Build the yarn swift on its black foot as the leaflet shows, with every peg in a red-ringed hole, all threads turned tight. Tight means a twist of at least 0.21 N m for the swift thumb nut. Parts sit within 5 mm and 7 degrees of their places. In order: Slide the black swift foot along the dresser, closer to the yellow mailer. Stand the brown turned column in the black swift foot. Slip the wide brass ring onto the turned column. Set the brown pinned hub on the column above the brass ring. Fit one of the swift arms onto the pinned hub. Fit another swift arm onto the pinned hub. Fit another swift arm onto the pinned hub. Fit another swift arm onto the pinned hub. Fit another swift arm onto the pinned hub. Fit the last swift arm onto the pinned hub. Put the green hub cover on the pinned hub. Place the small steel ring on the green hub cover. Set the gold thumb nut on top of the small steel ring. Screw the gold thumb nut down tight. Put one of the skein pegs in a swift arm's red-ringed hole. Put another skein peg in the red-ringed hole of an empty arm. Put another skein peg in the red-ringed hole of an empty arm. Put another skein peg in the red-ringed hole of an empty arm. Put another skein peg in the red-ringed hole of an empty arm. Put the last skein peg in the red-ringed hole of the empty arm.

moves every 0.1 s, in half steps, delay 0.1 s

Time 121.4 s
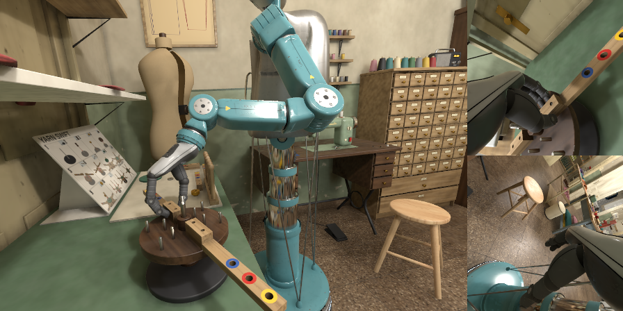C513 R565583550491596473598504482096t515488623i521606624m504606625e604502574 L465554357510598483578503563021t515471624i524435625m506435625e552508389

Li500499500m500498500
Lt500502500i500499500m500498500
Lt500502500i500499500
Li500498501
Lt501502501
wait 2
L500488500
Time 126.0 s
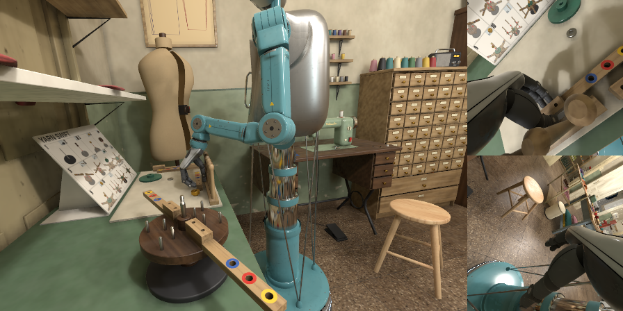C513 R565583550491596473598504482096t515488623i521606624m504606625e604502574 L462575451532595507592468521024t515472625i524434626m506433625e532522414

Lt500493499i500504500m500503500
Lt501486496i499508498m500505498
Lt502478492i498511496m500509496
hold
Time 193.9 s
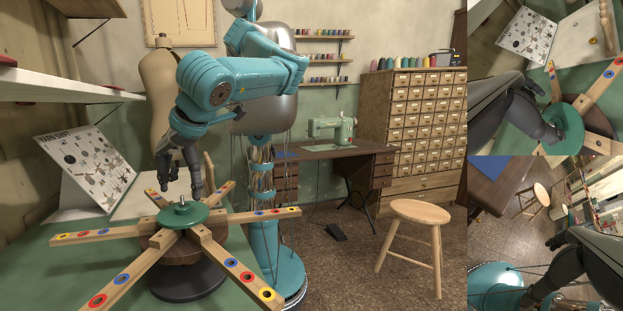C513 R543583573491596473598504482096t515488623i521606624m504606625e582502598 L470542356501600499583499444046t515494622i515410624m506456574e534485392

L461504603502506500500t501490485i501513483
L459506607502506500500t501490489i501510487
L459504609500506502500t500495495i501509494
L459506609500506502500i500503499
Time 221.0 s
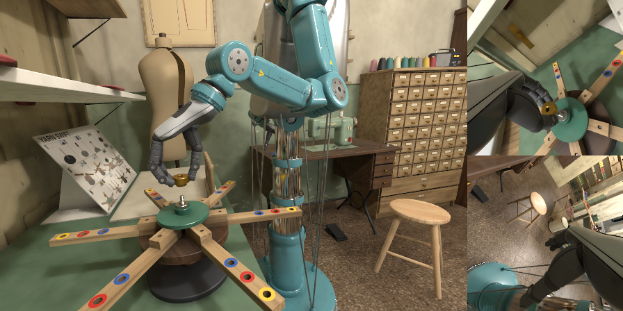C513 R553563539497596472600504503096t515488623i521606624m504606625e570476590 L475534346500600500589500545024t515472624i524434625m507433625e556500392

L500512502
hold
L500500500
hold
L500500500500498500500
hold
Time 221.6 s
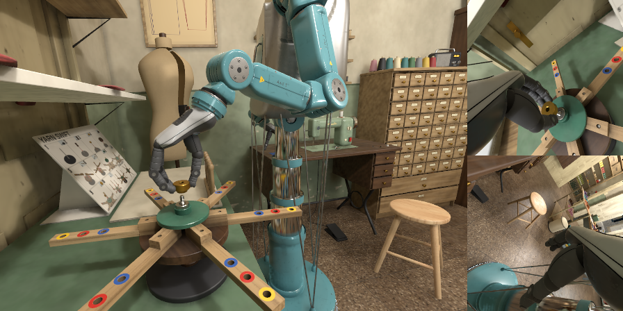C513 R553563539497596472600504503096t515488623i521606624m504606625e570476590 L475536346500600500589500545024t515472624i524434625m507433625e557500393

hold
hold
L498502500
L496504500
L496504500
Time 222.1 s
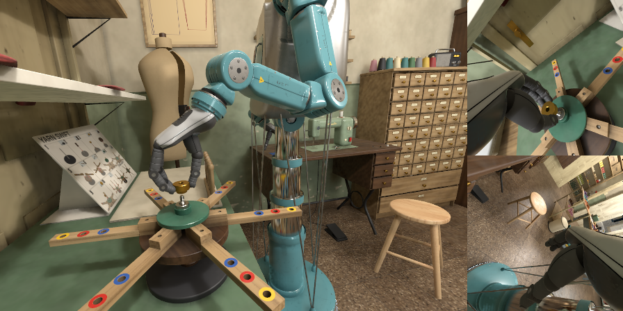C513 R553563539497596472600504503096t515488623i521606624m504606625e570476590 L474537346500600500589500546024t515472624i524434625m507433625e556501394

L496504500
L498506500
L500508500
L500510500
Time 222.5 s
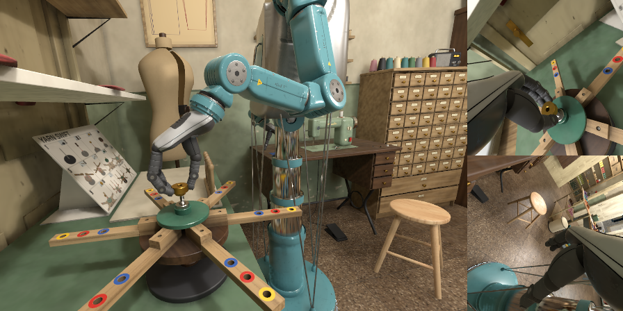C513 R553563539497596472600504503096t515488623i521606624m504606625e570476590 L474538346500600500589500546024t515472624i524434625m507433625e556501394

L500510500
L500512502
L500500500
hold
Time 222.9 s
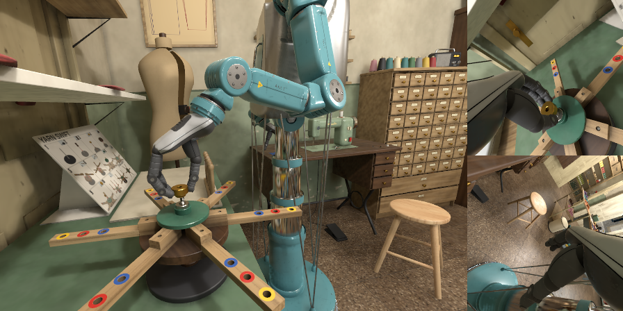C513 R553564539497596472600504503096t515488623i521606624m504606625e570476590 L474539347500600499589500546023t515472624i524435625m507433624e556501394

L500500500
Lt502485496i500506499m499507498
hold
hold
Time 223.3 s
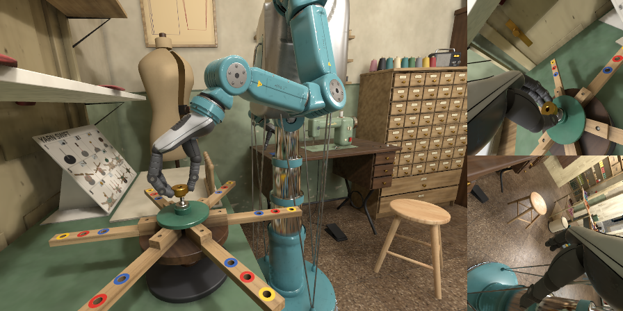C513 R553564539497596472600504503096t515488623i521606624m504606625e570476590 L474538347500600500589500546023t515472624i525434625m506433625e556501394

L500498500
L500494502
L500492500
L500492500
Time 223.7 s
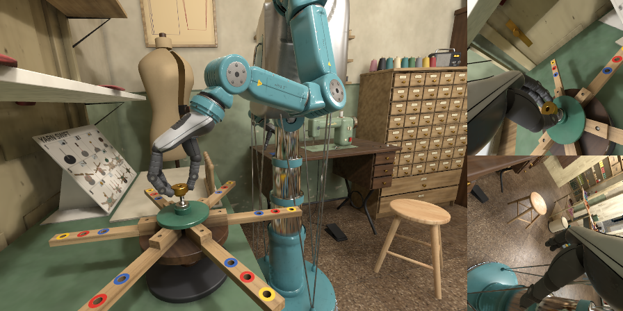C513 R553563539497596472600504503096t515488623i521606624m504606625e570476590 L474538347500600500589500546023t516472624i525434625m506433625e556501394

L500494500
hold
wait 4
L500500498
hold
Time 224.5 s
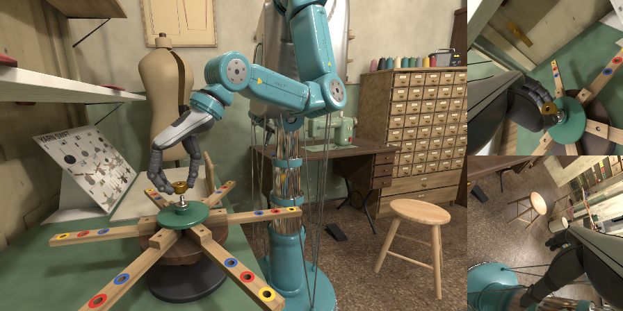C513 R553563539497596472600504503096t515488623i521606624m504606625e570476590 L474537347500600500589500546023t516472624i525434625m506433625e556501394

hold
hold
L502500500
L504502500502500500500
L504506500504500500500
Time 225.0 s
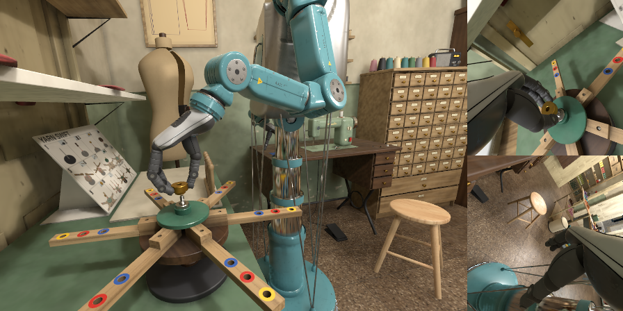C513 R553563539497596472600504503096t515488623i521606624m504606625e570476590 L474537346500600500589500546023t516472624i525434625m506433625e556501393

L502508500
L500508500
L500508500
L500510500
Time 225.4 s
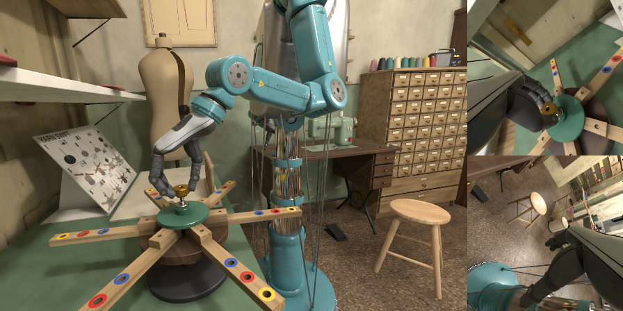C513 R553563539497596472600504503096t515488623i521606624m504606625e570476590 L474539346500600502589499546023t516472624i525434625m506433625e556500393

L500512500
L500512500
L500508500
L500504500
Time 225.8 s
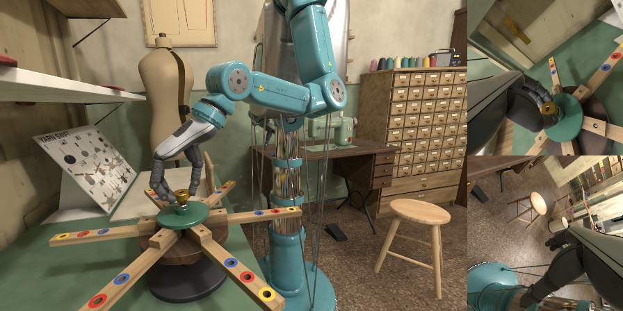C513 R553563539497596472600504503096t515488623i521606624m504606625e570476590 L474541347500600502589499546023t516472624i525434625m506433625e556501394

hold
hold
L500504500498512500500
L500504500498524500500
L500502498498538500500
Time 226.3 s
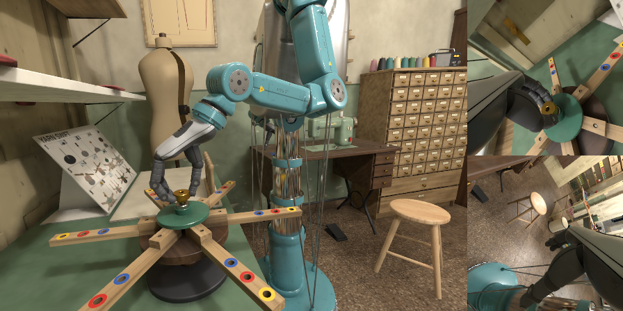C513 R553564539497596472600504503096t515488623i521606624m504606625e570476590 L474541347500600501590500543023t516472624i525435625m506433625e557500393

L500504498500552500500
L500504498500572500500e510464426
L500504500500588500500t498486496
L500504498502594500500
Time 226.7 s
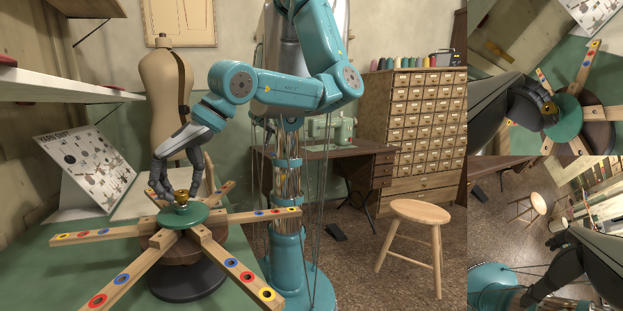C513 R553564539497596472600504503096t515488623i521606624m504606625e570476590 L474541346500600500600500507023t517472624i525435625m506434625e560495381

L500502498502596500500e456456427
L500502498500596500500
L500502500500598500500
L498502500500598500500
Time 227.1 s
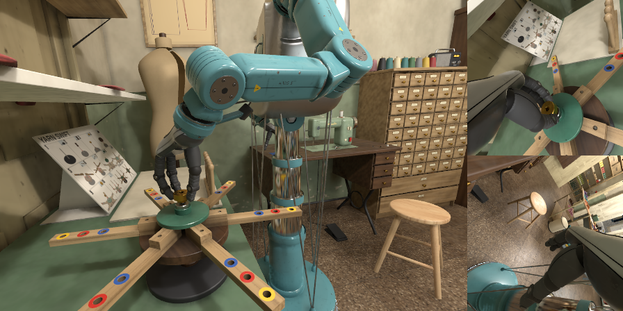C513 R553564539497596472600504503096t515488623i521606624m504606625e570476590 L474541346500600500582500442023t517472624i525435625m506433625e552486366

L498504498502596500500
L498502498502596500500
L500502500500594500500
L500502500500576500500
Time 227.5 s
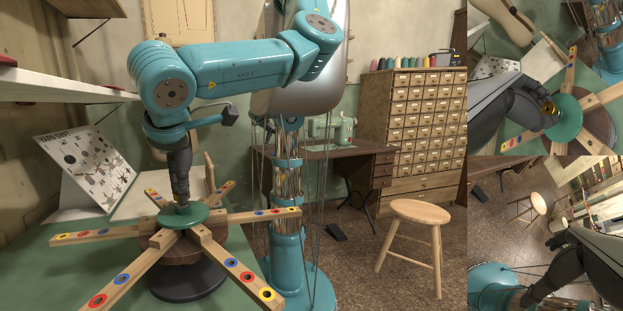C513 R553564539497596472600504503096t515488623i521606624m504606625e570476590 L474541346500600500525500403023t517472624i525435625m506433625e533477359

L500502500500552498500t498489497i499504499m500505499
L500502500500530498500t499496499i499501499m500502499
Lt500501500i500499500m500499500
L500504500500496500500t500501500i500499500m500499500
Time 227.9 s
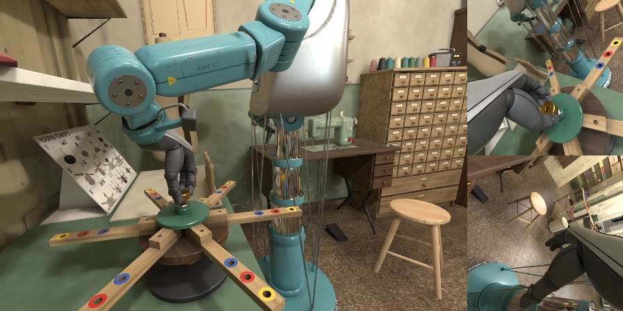C513 R553564539497596472600504503096t515488623i521606624m504606625e570476590 L474541346500600500484500401023t516472624i525434625m506433625e521473360

L500502500500480500500t500502500i500498500m500498500
L500502500500446500500t500502500i500497500m500498500
L500502500498414500500t500506500i500493500m500494500
L502500500500398500500t500506500m500495500
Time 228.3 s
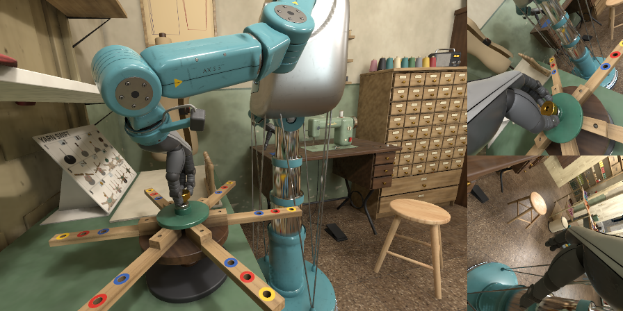C513 R553563539497596472600504503096t515488623i521606624m504606625e570476590 L474542346500600500502500400029t516475624i525432625m506431625e526475359

L502498500500394500500t499504500i499496500m501497500e607542521
L500500500500394500500t499502500
L500500500500394502500
L500500500500394502500
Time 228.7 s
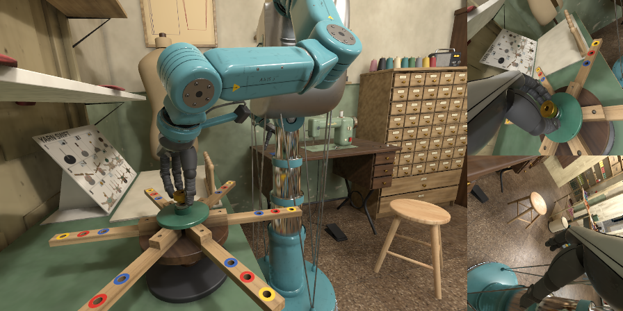C513 R553563539497596472600504503096t515488623i521606624m504606625e570476590 L474542346501600500570499429039t516480624i524426625m506426625e547483363

L502500502500396502500e562544570
L500500502500396502500
L498500502500394500500e511554600
L498500502500394500500
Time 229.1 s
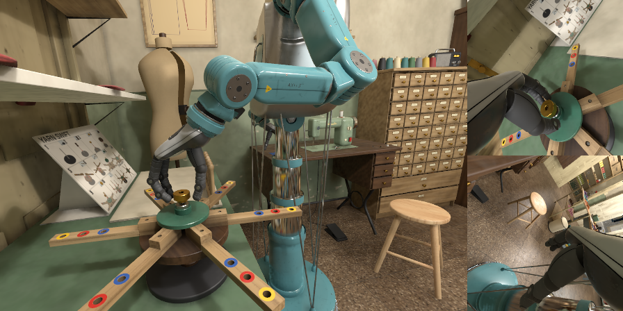C513 R553563539497596472600504503096t515488623i521606624m504606625e570476590 L475542346500600500600500497039t515480624i524426625m507426625e561492376

L498500502498396500500e463548605
L498500502498396498500e462530571
L496500502500400498500e465514533
L496500502498420500500e472504505
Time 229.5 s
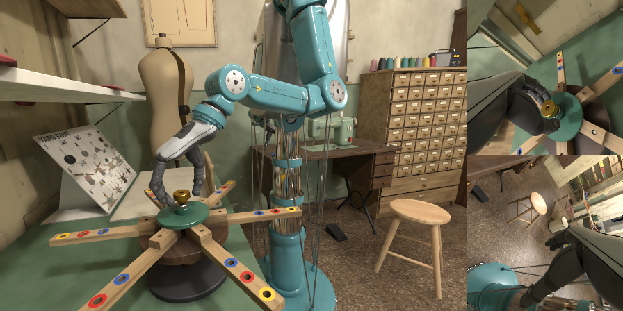C513 R553564539497596472600504503096t515488623i521606624m504606625e570476590 L475542346500600501574499567039t515480624i524426625m507426625e556501396

L498502502498446498500e480500491
L498500500500474498500
L500500500500492500500
hold
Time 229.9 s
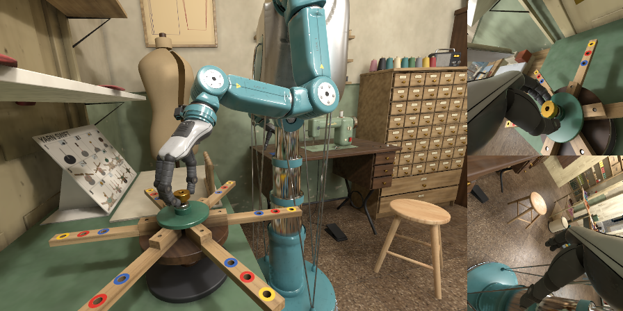C513 R553563539497596472600504503096t515488623i521606624m504606625e570476590 L474542346500600500539500592039t515480624i524426625m507426625e552502396

hold
hold
L498498500500502498500t500495500i500505500m500504500
L498496500500506498500
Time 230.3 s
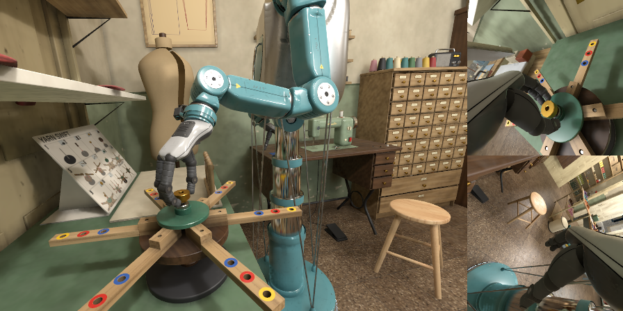C513 R553563539497596472600504503096t515488623i521606624m504606625e570476590 L474542347500600500539500592037t515479624i524427625m507427625e552502396

L498496502500512500500t500495500m500504500
L500500502500524500500t500496500i500505500m500504500
L502500500500558500500t500496500m500504500
L502500498502592500500i500505500m500504500e571450406
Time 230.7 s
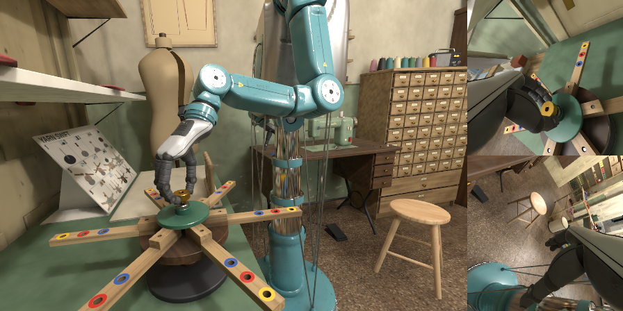C513 R553564539497596472600504503096t515488623i521606624m504606625e570476590 L474541347501600500552500585028t516474624i524432625m507431625e554501394

L502500498502608500500i500501500m500501500
L500500500502610500500t500492498i499504499m500503499
L500502502502606500500t500486496i499507498m500505498
L502502502504600500500t501486496m500506498e489406396
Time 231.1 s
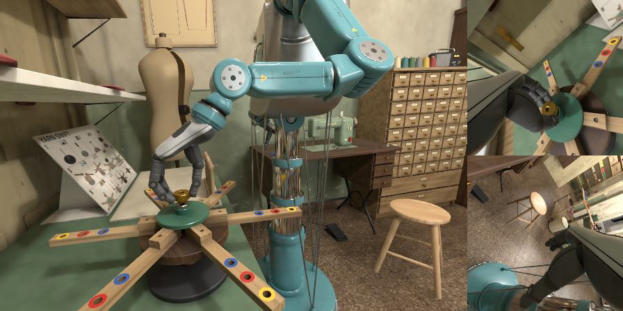C513 R553564539497596472600504503096t515488623i521606624m504606625e570476590 L474541347501600499599499516025t515473624i524433625m506433625e567482365

L502500500504596500500t502485496i499509498m500507498
L500500498502596500500
L500500500502600502500
L500500500502606502500
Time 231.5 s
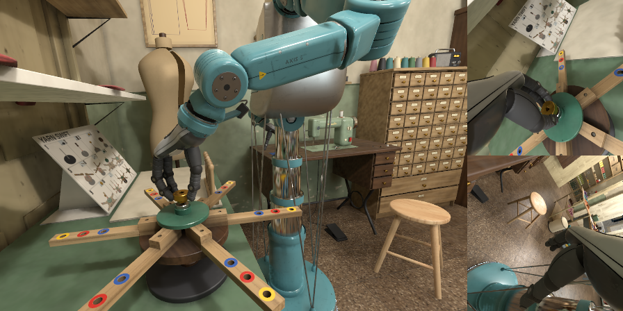C513 R553564539497596472600504503096t515488623i521606624m504606625e570476590 L474541346501600499590498456024t516472624i524433626m507434625e560472354

L500500500502610500500
L498500500500612500500
L500500500500612500500
L500500500500612500500
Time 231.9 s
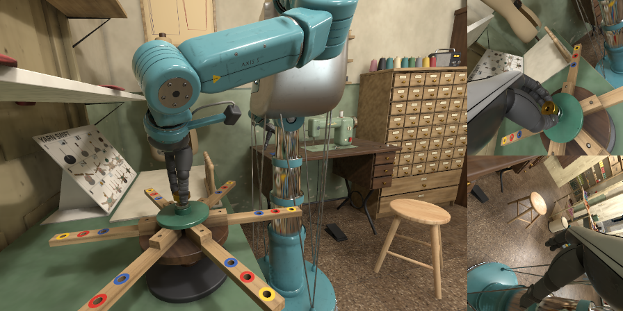C513 R553563539497596472600504503096t515488623i521606624m504606625e570476590 L474541346500600500531500405024t516472624i524433626m507434625e539471353

L500498500500598500500
L500498500500572498500
L500498500500544498500t500492498i499505499m500504499
L500500500498522500500t500499500i500501500m500501500
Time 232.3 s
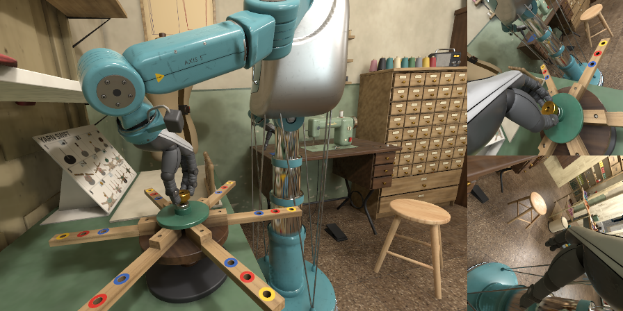C513 R553563539497596472600504503096t515488623i521606624m504606625e570476590 L474541346500600501469501405024t516472624i524433626m507434625e518469358

L500500500498504500500t500501500i500499500m500499500
L500500500500490500500t500501500i500499500m500498500
L500500500500464500500t500502500i500498500m500498500
L500502500498428500500t500502500i500497500m500497500
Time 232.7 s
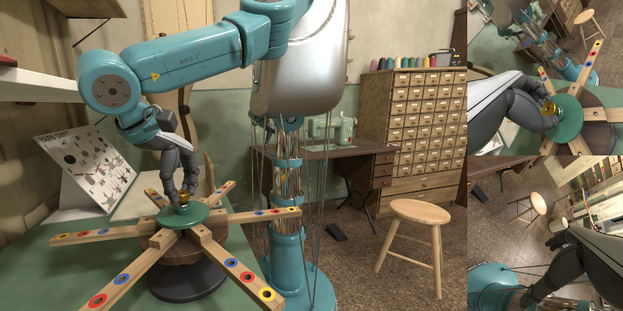C513 R553563539497596472600504503096t515488623i521606624m504606625e570476590 L474541346500600500470501405028t516475624i524432626m507432626e517469359

L502502500498400500500t500506500i500494500m500495500
L502500500500388500500t500506500
L502498500500386502500t500504500
L500498500500388502500
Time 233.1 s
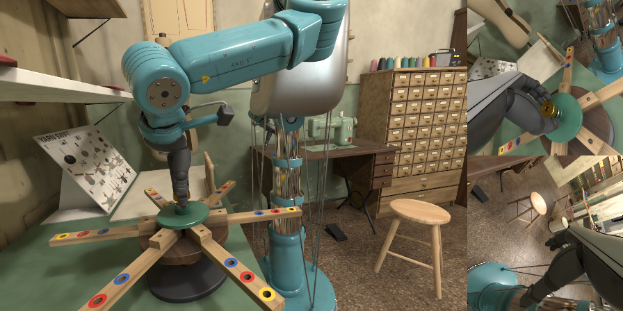C513 R553563539497596472600504503096t515488623i521606624m504606625e570476590 L474542346501600499539499408039t516480624i524426626m507427626e535471354

L500498500500390502500m500499500
L500498500500392502500
L500498502500396502500e579526533
L498498504500402504500e562554556
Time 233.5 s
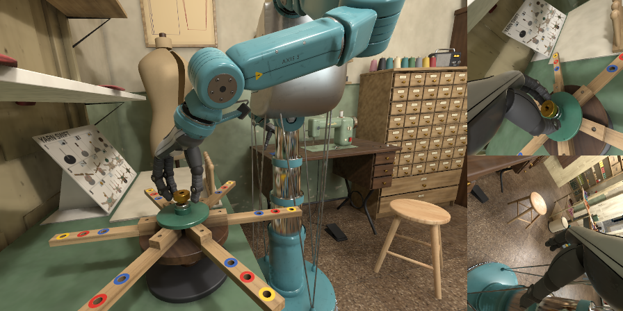C513 R553563539497596472600504503096t515488623i521606624m504606625e570476590 L475542346502600500593498463040t516481624i524426626m507426626e558471353

L498498502498404504500
L498498500498400502500e519582593
L498498498498392502500
L498500500498386500500
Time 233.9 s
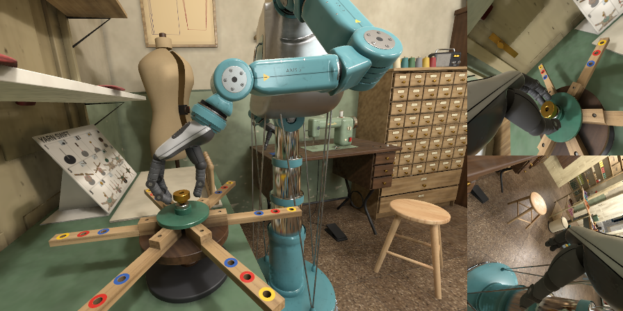C513 R553563539497596472600504503096t515488623i521606624m504606625e570476590 L474542347501600501590499543040t516481624i524426626m507426626e566489374

L498498500498386500500
L498498500498386500500
L498500502498388498500e408532569
L498500502498388498500e407512527
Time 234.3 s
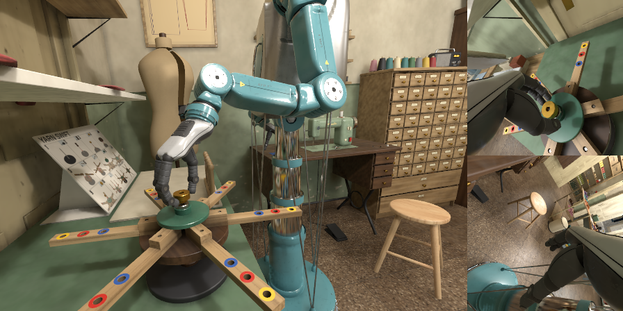C513 R553564539497596472600504503096t515488623i521606624m504606625e570476590 L474542347500600502530498595040t516481624i524426626m507426626e550501395

L498498500496386498500e400500511
L498498500498386498500
L498498500498390498500
L498500502500412498500
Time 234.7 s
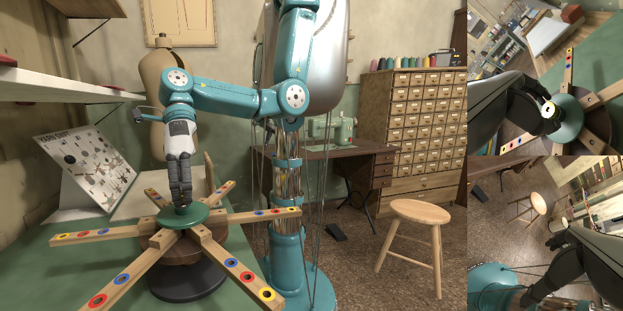C513 R553563539497596472600504503096t515488623i521606624m504606625e570476590 L474541346500600500451500587040t516481624i524426626m507426626e528500400

L498500502500440498500
L500500502500468498500
hold
L498500500500498500500
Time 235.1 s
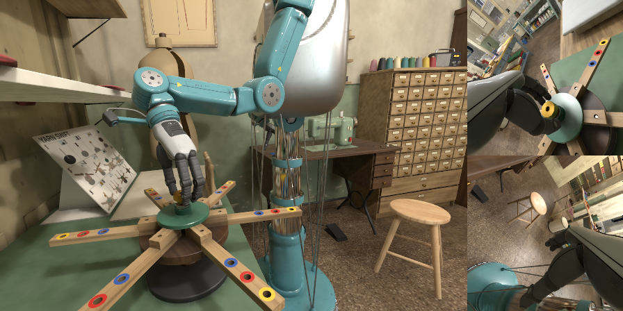C513 R553563539497596472600504503096t515488623i521606624m504606625e570476590 L474541347500600500428500570040t516481624i524426626m507426626e519498401

L498500500
L500500500
Lt499495500i500507500m500505500
L502500500500502500500m500506500
L500500500498508500500t500495500i500507499m500506500e512504494
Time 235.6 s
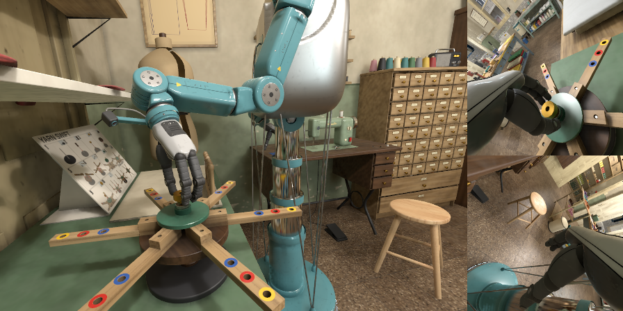C513 R553563539497596472600504503096t515488623i521606624m504606625e570476590 L474541347500600500428500570035t515479624i524429626m507428626e519498401

L500500500498514500500t500496500i500508499m500506500
L500500500500532500500t500496500m500506500
L500500500502566500500t500501500i499500500m500503500
L500500500502596500500t500495499i499502499m500502499
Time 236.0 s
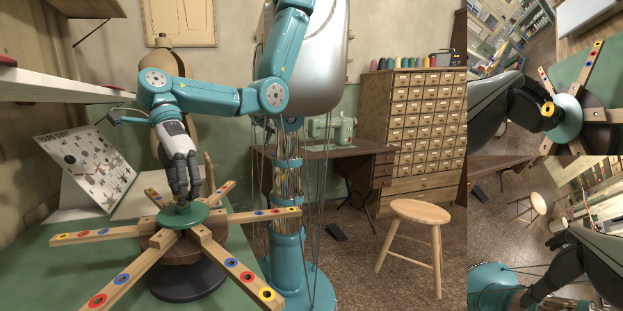C513 R553563539497596472600504503096t515488623i521606624m504606625e570476590 L474541346500600500442500582026t515475625i524435626m507434626e527500399

L500500502500608500500t501488497i499505498m500505497e617510464
L500500502500608502500t501483496i499508498m499507497
L500500500502606502500t501485496i499508498
L500500500502606500500t500487497i499509498e602464425
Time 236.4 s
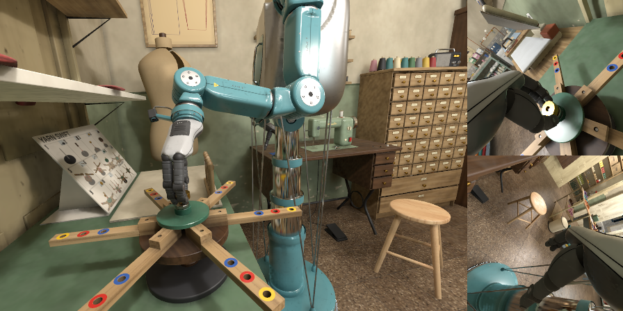C513 R553563539497596472600504503096t515488623i521606624m504606625e570476590 L474541346501600500506500600024t516473624i524434625m506435625e546501393

L500500500500608500500t500486496m500507497
L500500500502608500500
L502500500502608500500
L502500500502602502500i499509497
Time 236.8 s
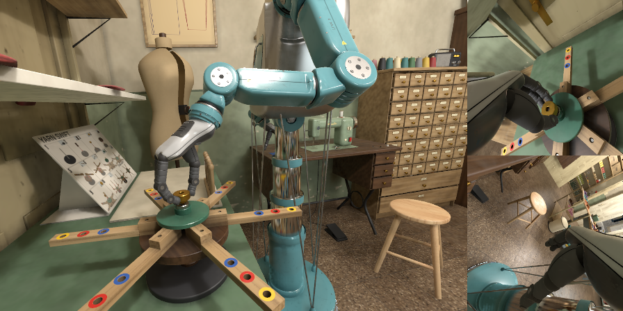C513 R553563539497596472600504503096t515488623i521606624m504606625e570476590 L474542346501600499576500565023t515473624i524434626m506435625e564491375

L500500502504588500500
L500500502504578500500
L502500500502574500500
L502500498500570500500t504485496e457446457
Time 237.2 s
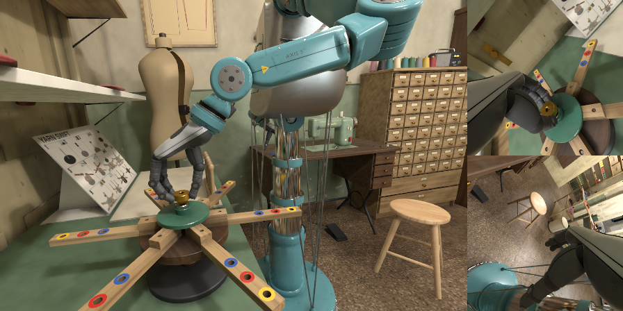C513 R553563539497596472600504503096t515488623i521606624m504606625e570476590 L474542347500600500600500503023t513473624i524435625m506435625e565469354

L502498496500568498500
L502498498502574498500
L502500500502590500500
L500500500502602500500
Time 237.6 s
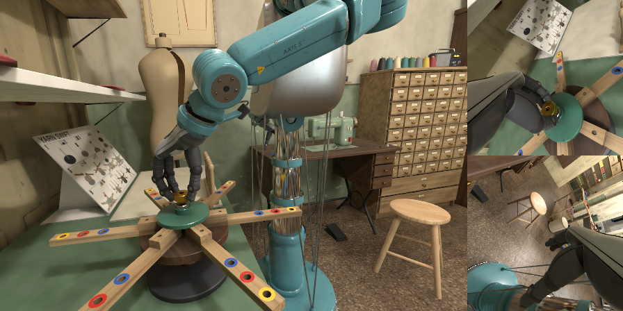C513 R553563539497596472600504503096t515488623i521606624m504606625e570476590 L474542346501600500584499446023t515473624i524435625m506435625e553465349

L500498500500608500500
L500498500500608500500
L500498500500608500500
L500498500500598500500
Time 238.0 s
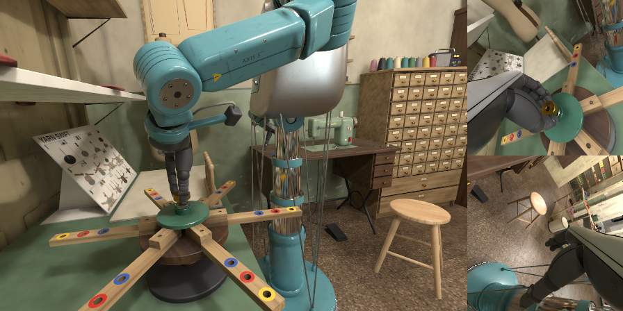C513 R553563539497596472600504503096t515488623i521606624m504606625e570476590 L474542346500600500532500405023t515473624i524435625m506435625e536469352

L500498500500574498500
L500498500498546498500t500491498i499506499m500504499
L502498500498524500500t500498500i500501500m500501500
L502498500500506500500t500501500i500499500m500499500
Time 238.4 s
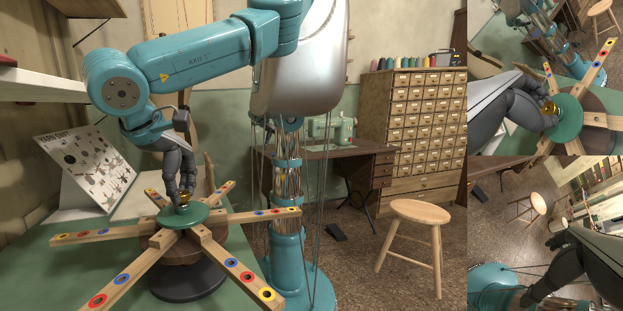C513 R553563539497596472600504503096t515488623i521606624m504606625e570476590 L474542346500600500475500403024t516473624i524434625m506435625e519468357

L502500498500492500500t500501500i500499500m500498500
L500500498500468500500t500501500i500498500m500498500
L500500500498432500500t500502500i500497500m500497500
L502500500498404500500t500506500i500494500m500494500
